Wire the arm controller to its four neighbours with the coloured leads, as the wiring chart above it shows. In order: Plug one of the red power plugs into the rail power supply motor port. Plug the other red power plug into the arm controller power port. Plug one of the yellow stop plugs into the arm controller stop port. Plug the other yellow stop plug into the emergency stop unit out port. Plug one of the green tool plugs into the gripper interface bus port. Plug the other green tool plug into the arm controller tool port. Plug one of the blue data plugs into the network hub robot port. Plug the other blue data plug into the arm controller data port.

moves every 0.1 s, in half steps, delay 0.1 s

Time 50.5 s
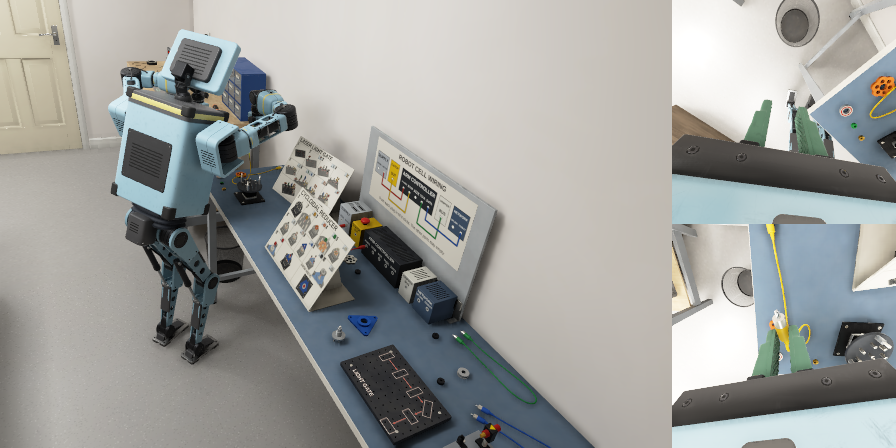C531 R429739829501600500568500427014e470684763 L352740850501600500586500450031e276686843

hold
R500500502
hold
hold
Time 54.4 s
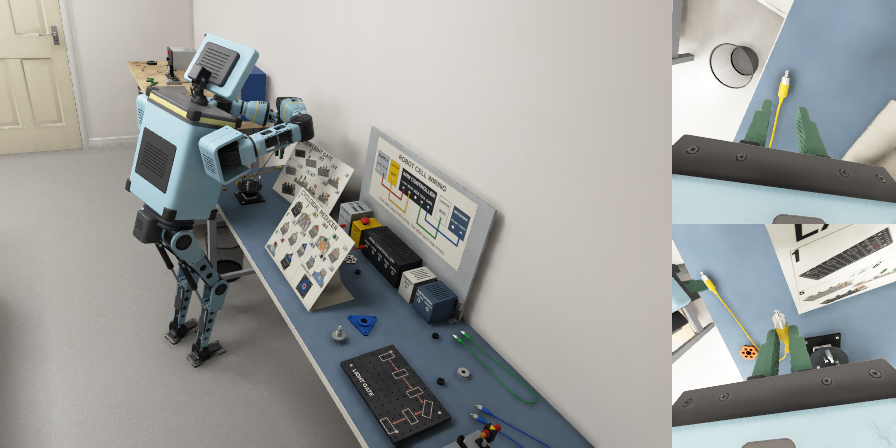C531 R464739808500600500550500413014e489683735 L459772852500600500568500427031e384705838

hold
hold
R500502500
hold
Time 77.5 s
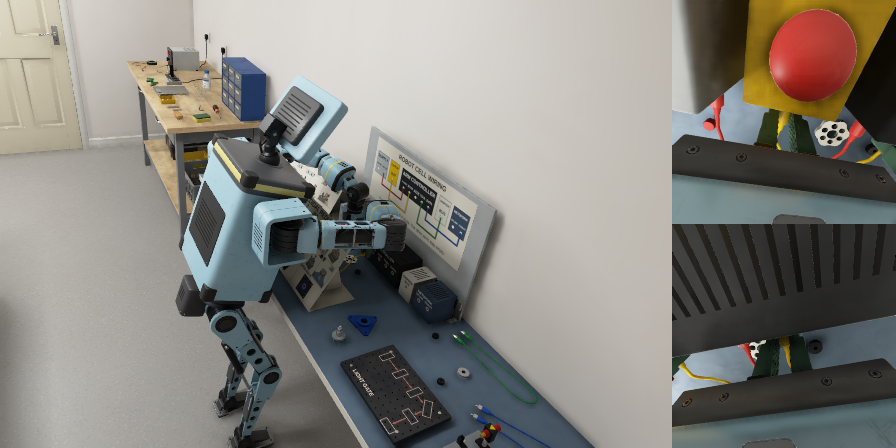C531 R565779649500600500547500412014e571705574 L551778680499600500547501412014e493703724

R516502506
hold
hold
R516502506 L513500501
R520502507 L515500504
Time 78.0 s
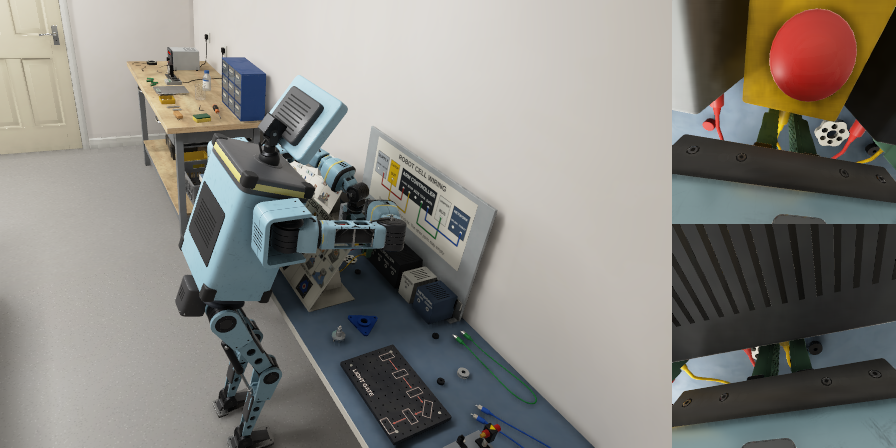C531 R566779649499600499547500412014e571705575 L551778680499600501547501412014e493703724

R523504509 L520500505
R523504511 L522500507
R518502508
L515500504
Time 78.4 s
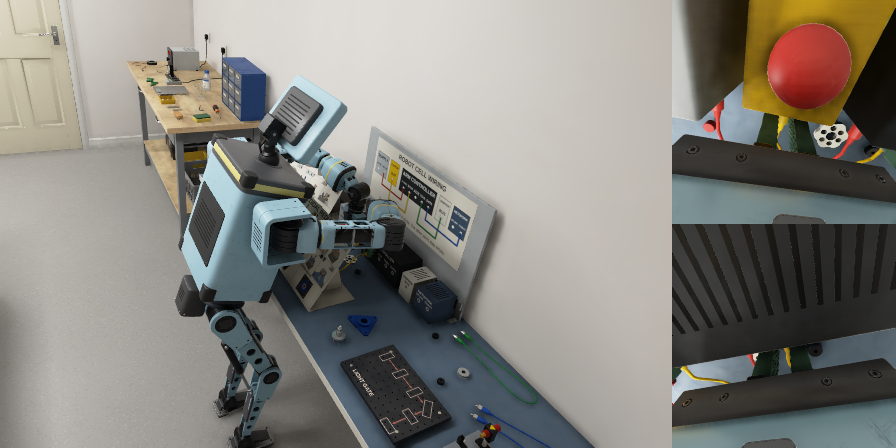C531 R567779650499600499547500412014e571705575 L552778680499600500547501412014e493703724

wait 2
R509504502 L506500499
R499502496 L499500494
R497502497 L496500493
R497502497
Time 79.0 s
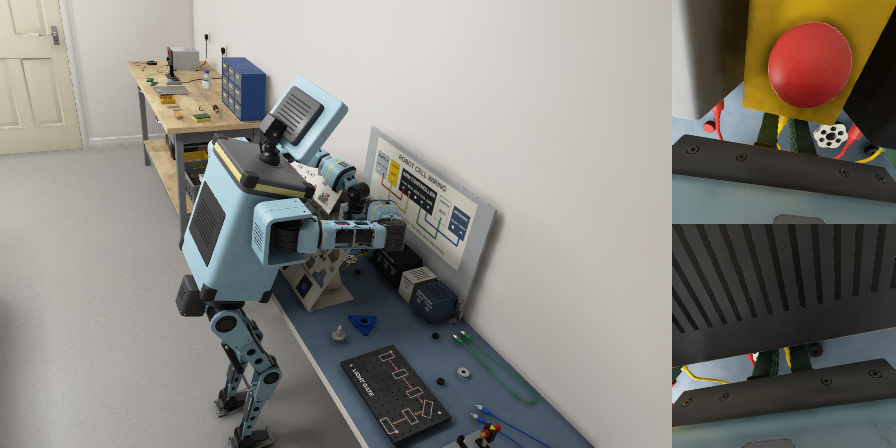C531 R567779650500600500547500412014e571705575 L552778680500600501547501412014e493703724

hold
hold
R501502498498500500517 L499498496498500500517
R502502500 L501498496
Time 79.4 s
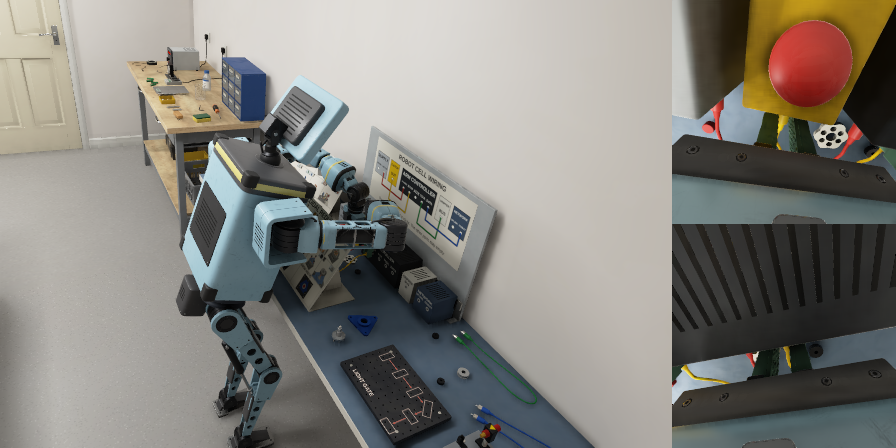C531 R567779650500600500547500412014e571705574 L552778680500600501547501412014e493703724

R502502500500500500500
R500494500 L500494500
R495466497 L496468499500502500500
R490434494e503458489 L491436496
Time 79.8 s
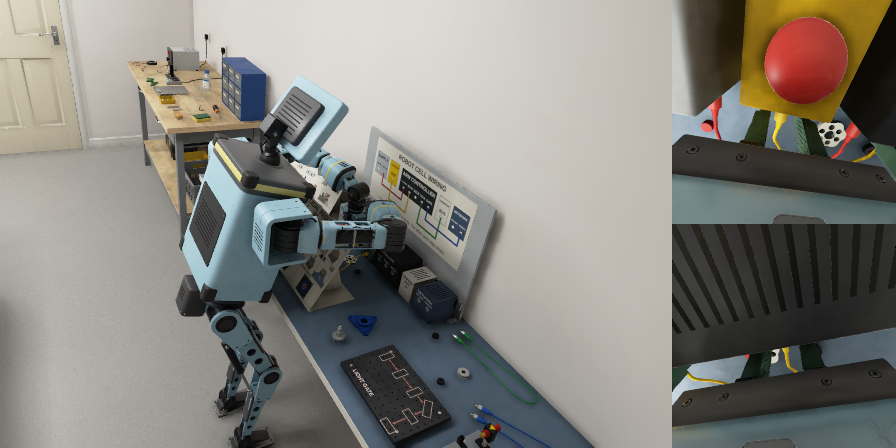C531 R567779650500600500547500412031e571705574 L552778680500600500547500412031e493703724

R482422486 L480422495
R476426477 L468426493
R473430472 L459430491
R472436470 L459436493
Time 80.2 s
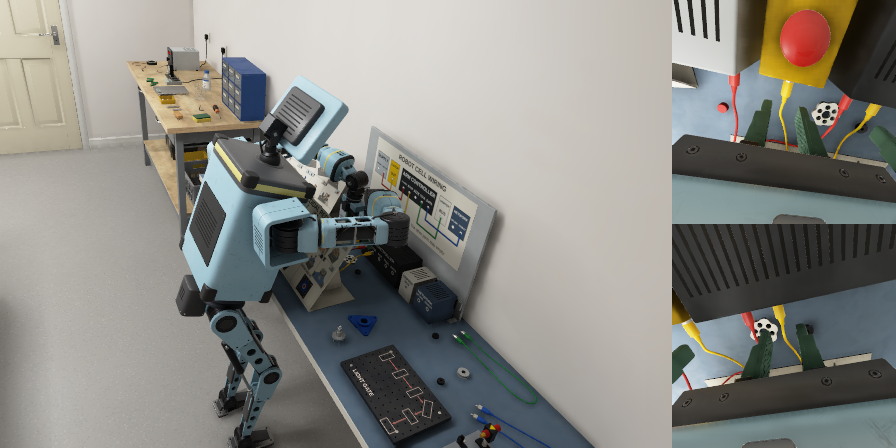C531 R564764647501600500547500412031e572697571 L548763679500600500546500411031e489695727

R481462480 L472462496
hold
hold
hold
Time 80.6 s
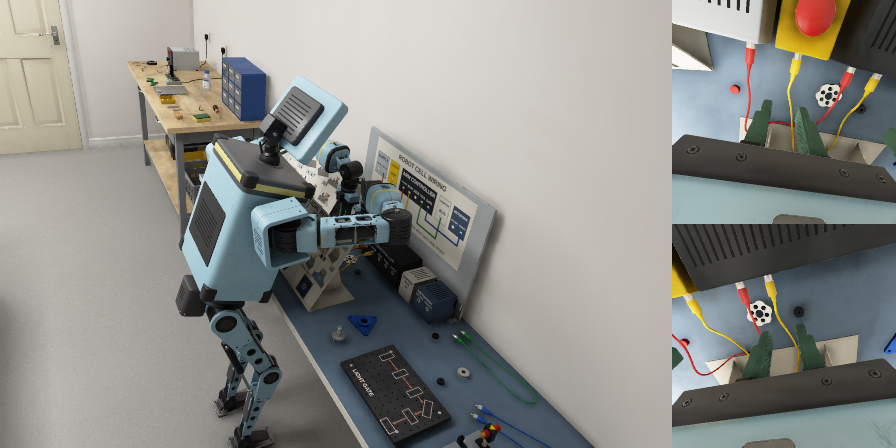C531 R560755642501600500547500412031e572692566 L542754678501600500546500411031e486690730

hold
hold
R498498500 L498500499
R496498501
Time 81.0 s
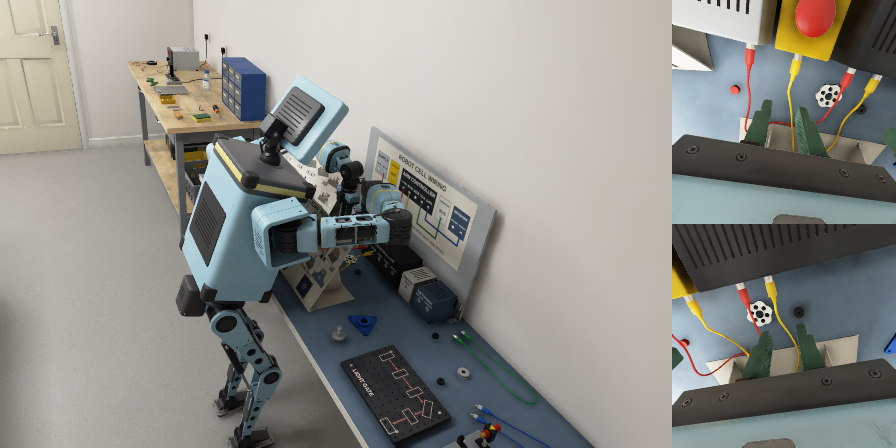C531 R560755642500600500547500412031e572692566 L542755678500600500546500411031e486690730

hold
hold
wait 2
B500498500
B500495500
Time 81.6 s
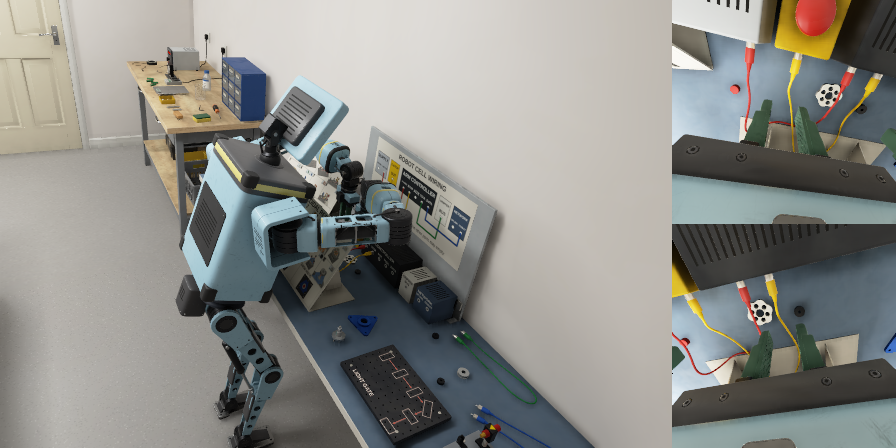C531 R559755643500600500547500412031e572692567 L542755678500600500546500411031e486690730

R501500498 B500493500
B500490500
B500488500
B500485500
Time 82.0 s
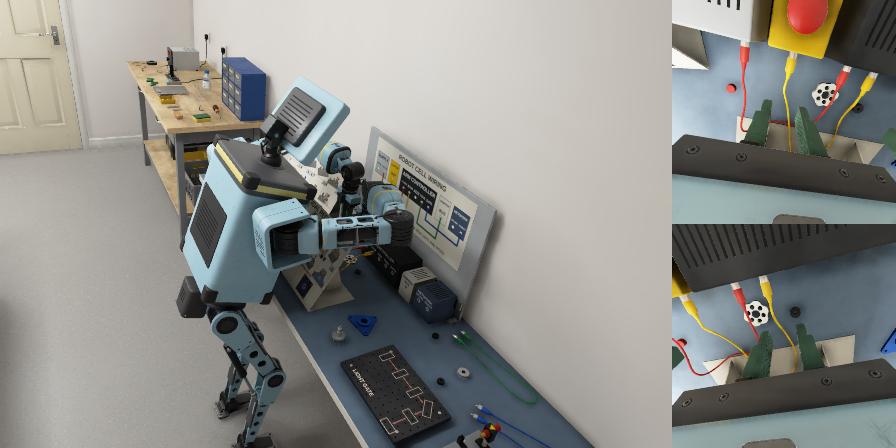C531 R561755640500600500547500412031e573692564 L543755675500600500546500411031e487690727

B500483500
B500480500
B500478500
B500477501
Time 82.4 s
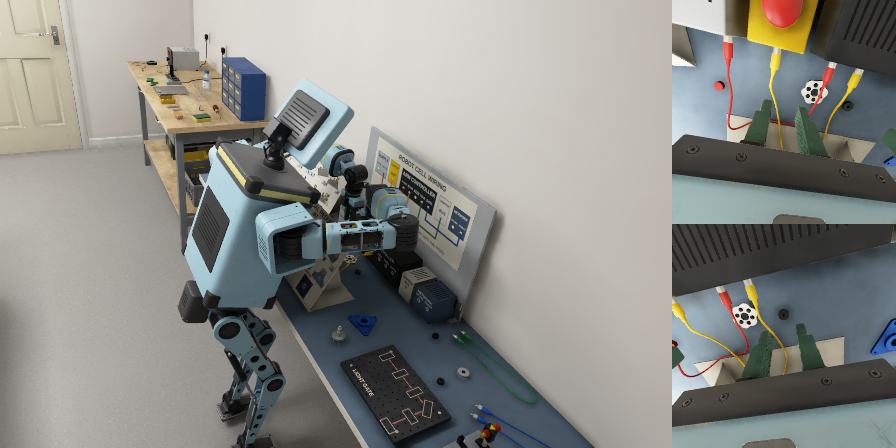C531 R564755634500600500547500412031e577692558 L546755669500600500546500411031e491690721

B500475501
L500500500 B501473500
B501471500
B500469500
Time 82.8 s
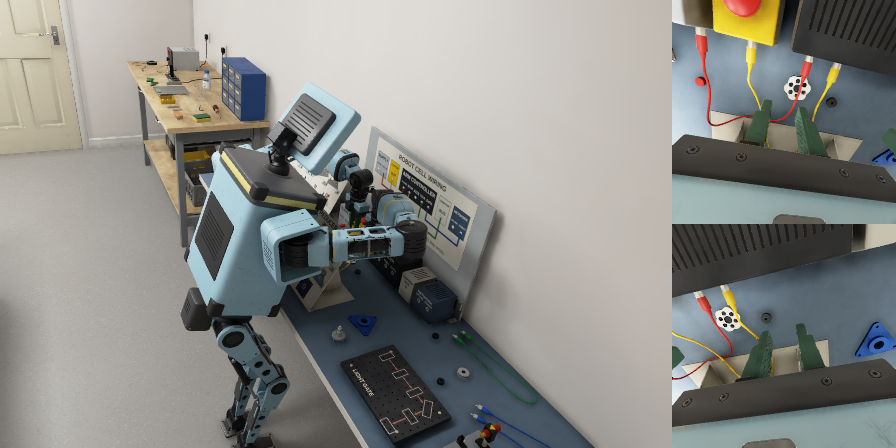C531 R569755624501600500547500412031e582692548 L551755660500600500546500411031e495690711

B500467500
B500466500
B500465501
B500463501
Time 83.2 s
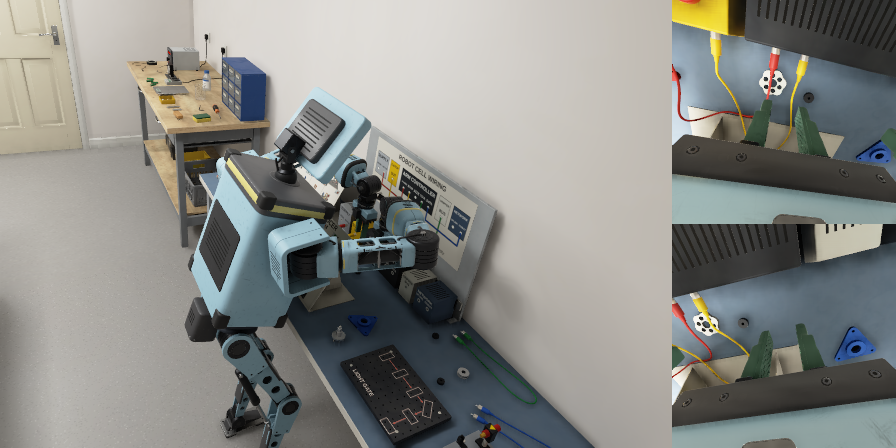C531 R576755612500600500547500412031e588692536 L558754647500600500546500411031e502690699

B500463500
B500462500
B500461500
B501460500
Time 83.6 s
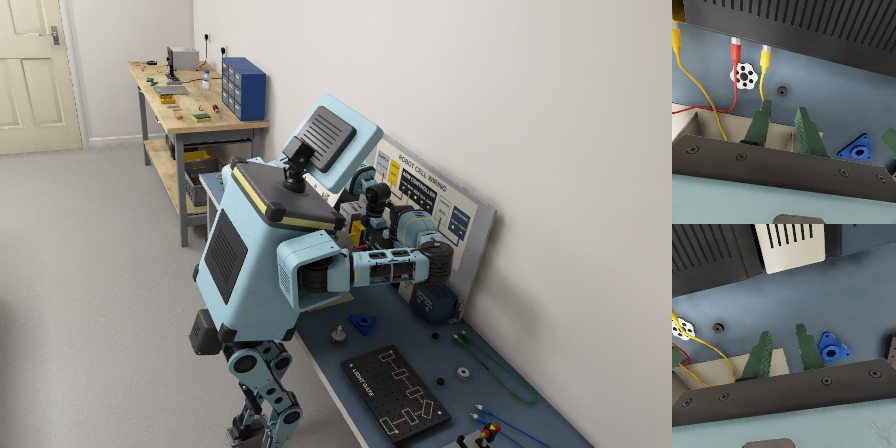C531 R583755598500600500548500412031e596692522 L565755633500600500547500411031e509690685

B501460500
B500459501
B500459501
B500460500
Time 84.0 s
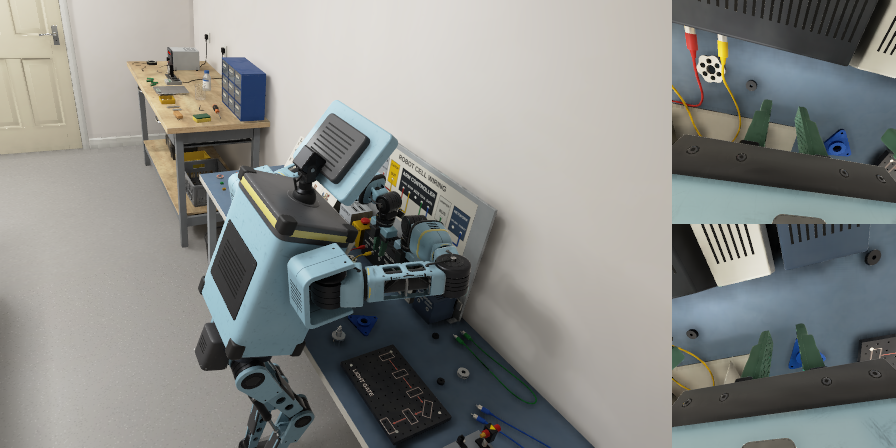C531 R591755583500600500548500412031e604692507 L574755618500600500547500412031e518690670

B500459500
B500460500
B500460500
B500461500
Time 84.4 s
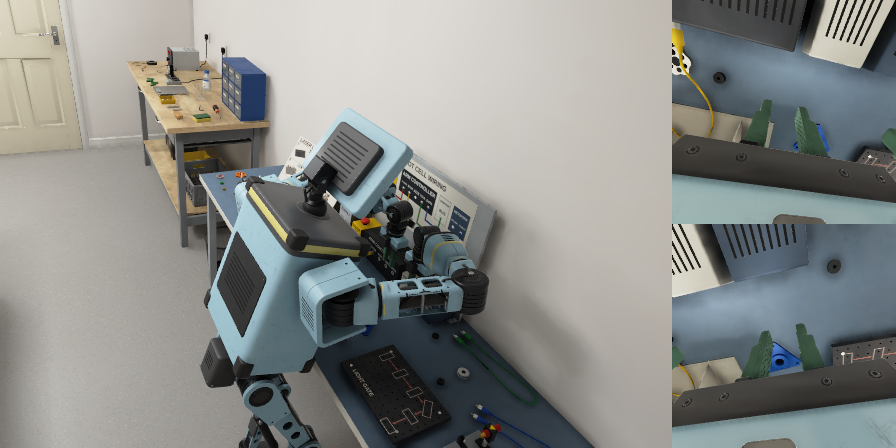C531 R599755567500600500548500412031e612692491 L582755602500600500547500412031e526690654

B501461501
B501463501
B500464500
B500465500
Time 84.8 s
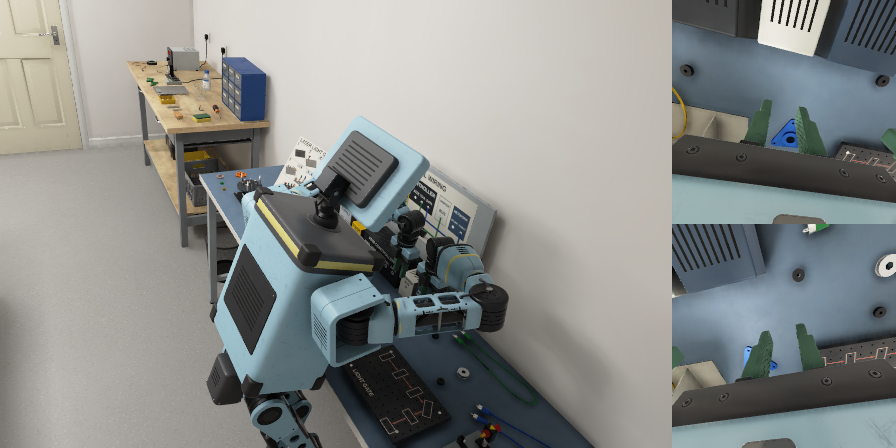C531 R607755553500600500548500412031e620692477 L590755588500600500547500412031e533690640

B500466500
B500468500
B500470500
B500471501
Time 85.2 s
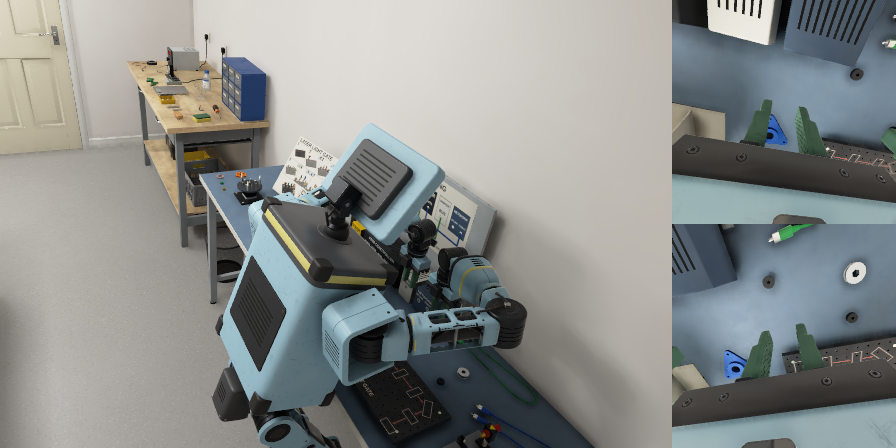C531 R614755540500600500548500412031e627692464 L596755575500600500547500412031e540690627

B500473501
B500475500
B500477500
B500479500
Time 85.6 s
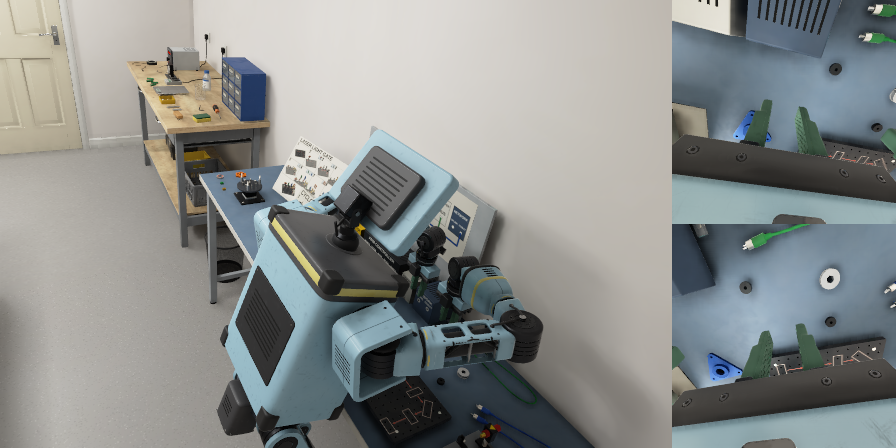C531 R620755530500600500548500412031e633692454 L602755565500600500547500412031e546690616

B500482500
B500484500
B501486500
B501488500
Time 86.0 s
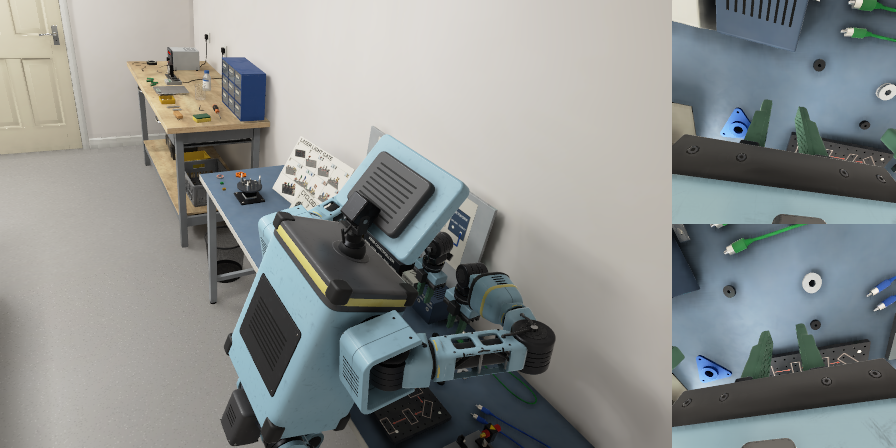C531 R624755522500600500548500412031e637692447 L606755557500600500547500412031e549690609

B500491500
B500494500
B500496500
hold
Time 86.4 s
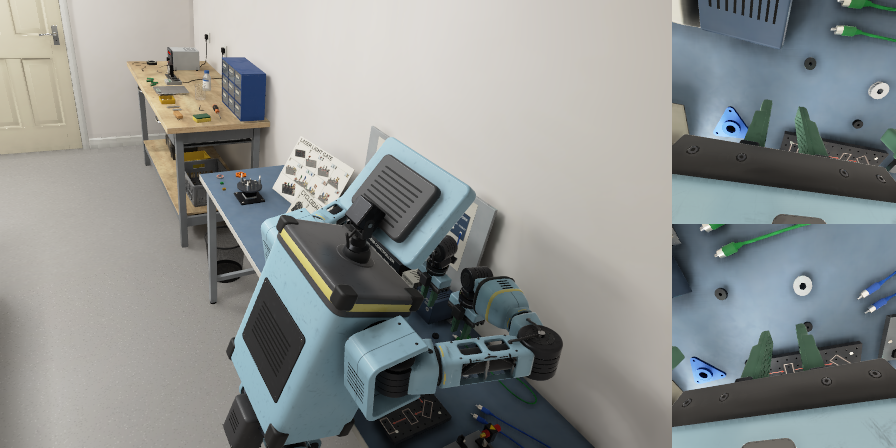C531 R626755519500600500548500412031e639692443 L608755554500600500547500412031e552690606

hold
hold
hold
R513512519500462500500 L476504510500464500500
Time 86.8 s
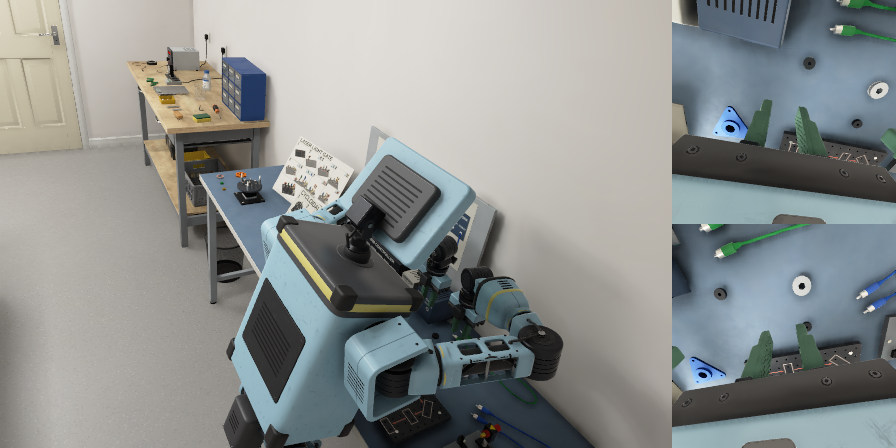C531 R626755519500600500548500412031e639692443 L608755554500600500547500412031e552690605

R526524541500426500500 L453510520500426498500
R533530552500412500500 L445514526500412498500
R533528552500410500500e491518547 L445512526500412498500e456496531
R532528548500410498500e489516548 L446512523500412498500e454494530
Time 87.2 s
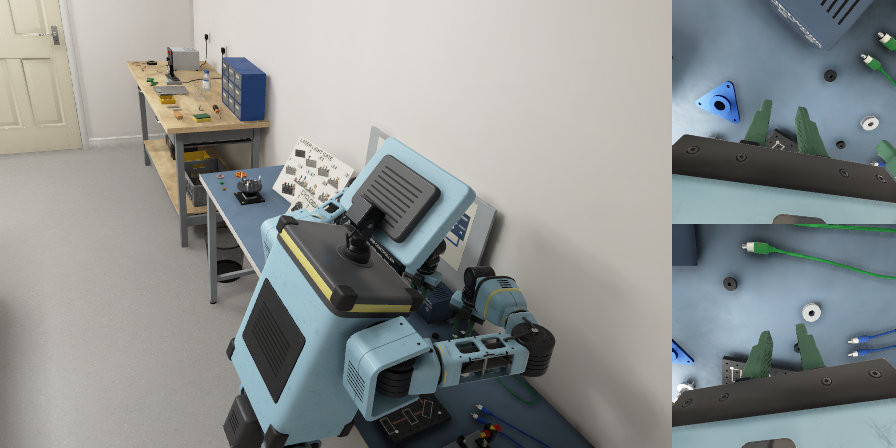C531 R631760527500600500585500447031e638696449 L598757558500600500584500446031e545691610

R532528548500408498500e487520548 L444510524500412500500
R533528550500408500500e483522549 L444512524500412500500
R533528550500410500500e481522550 L444512524500412498500
R533528550500410498500e478522553 L444512524500412498500
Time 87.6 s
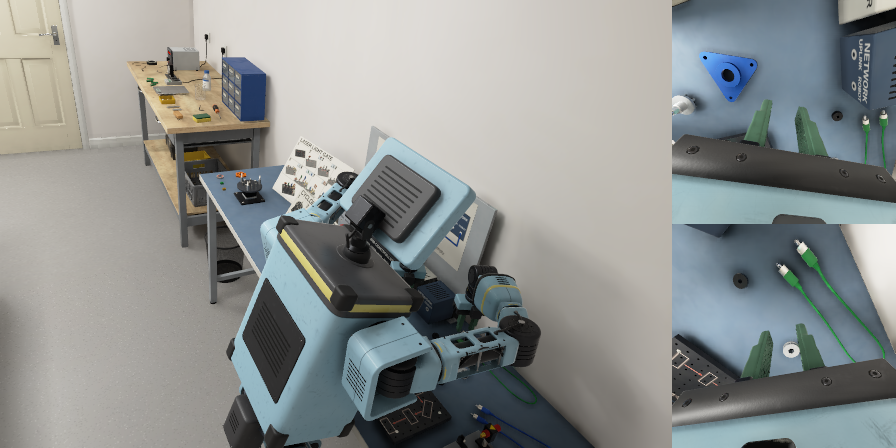C531 R638766538499600500599501512031e635701460 L586759563500600500600500509031e535690616

R532530548500410498500e474524556 L444512524500412500500
R532526548500410498500e471522557 L446510523500412500500
R530524546501416498500e468522555 L450510522500420500500
R517518529502446500500e478516538 L466508514500448500500
